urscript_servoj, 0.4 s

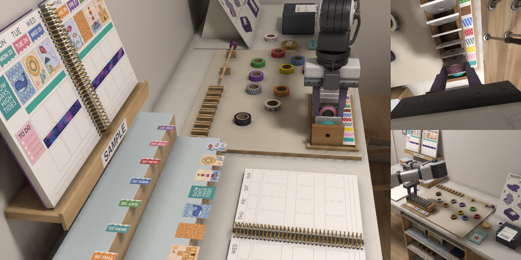R joints 40 99 -101 133 -91 75 -7, 554 150 84, 0 1 -100, -99 -17 0, 41. Torso joints 646. Camera 442 1105 647, 35 -77 -53, -93 -37 -8
servoj([0.6938, 1.7316, -1.7658, 2.3284, -1.5856, 1.3109, -0.1190])
rq_move(161)
set_torso([0.646])

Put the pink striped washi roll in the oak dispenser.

servoj([0.6795, 1.7061, -1.8208, 2.3188, -1.6407, 1.2908, -0.1085])
rq_move(165)
